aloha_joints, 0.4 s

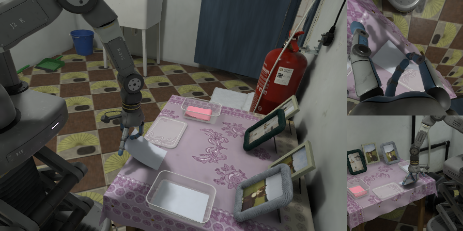R joints -47 55 105 0 20 -44, 271 273 66, 0 0 -100, -1 100 0, 126, tips 0 -90 113, 12 0 125, 0 88 115, 2 0 115. Torso joints 85. Camera 568 -308 615, -21 80 -56, 95 30 7
[-0.827, 0.951, 1.833, 0.007, 0.355, -0.765, 1.00, 0.000, -0.090, 0.113, 0.012, 0.000, 0.125, 0.000, 0.088, 0.115, 0.002, 0.000, 0.115, 0.085]

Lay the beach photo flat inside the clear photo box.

[-0.765, 0.751, 1.791, 0.003, 0.599, -0.822, 1.00, 0.000, -0.090, 0.113, 0.006, 0.000, 0.123, 0.000, 0.088, 0.115, 0.005, 0.000, 0.114, 0.085]
